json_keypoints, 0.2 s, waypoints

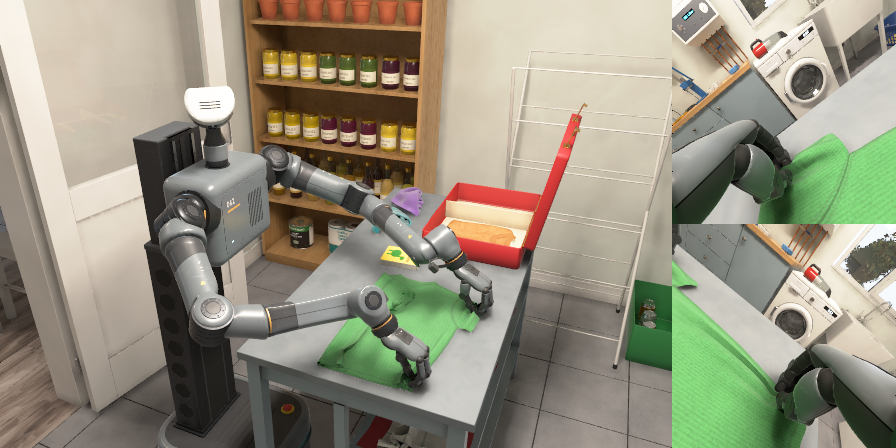R 676 -167 816, 4 0 -100, 100 -1 4, 0, tips 17 46 120, 25 58 124, 6 58 123, -13 56 121. L 754 160 816, 5 -2 -100, -100 1 -5, 0, tips 17 -43 120, 24 -57 124, 6 -56 123, -13 -54 121. Base. Camera 972 -1216 1748, -38 81 -44, 91 42 -2
{"right": {"points": [671.8, -166.5, 935.8, 666.3, -166.9, 815.5, 686.3, -167.0, 816.2], "thumb": [17.2, 45.6, 120.1], "index": [24.5, 58.4, 123.9], "middle": [5.6, 57.7, 123.4], "ring": [-13.4, 55.9, 121.1]}, "left": {"points": [748.5, 161.6, 935.7, 744.3, 159.7, 815.3, 764.3, 159.4, 816.3], "thumb": [16.9, -43.3, 120.3], "index": [24.4, -56.6, 123.6], "middle": [5.6, -56.1, 123.0], "ring": [-13.2, -53.8, 121.3]}, "base": [0.0, 0.0, 0.000]}

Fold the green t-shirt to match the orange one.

{"right": {"points": [671.7, -166.8, 929.4, 664.7, -167.5, 809.2, 684.7, -167.6, 809.6], "thumb": [20.2, 64.6, 110.6], "index": [23.6, 42.5, 117.9], "middle": [5.6, 50.8, 120.9], "ring": [-13.4, 54.3, 121.1]}, "left": {"points": [748.5, 161.9, 929.7, 742.9, 160.4, 809.4, 762.9, 160.2, 810.1], "thumb": [20.1, -63.1, 111.4], "index": [23.4, -40.7, 117.8], "middle": [5.6, -50.2, 121.0], "ring": [-13.3, -53.2, 121.3]}}
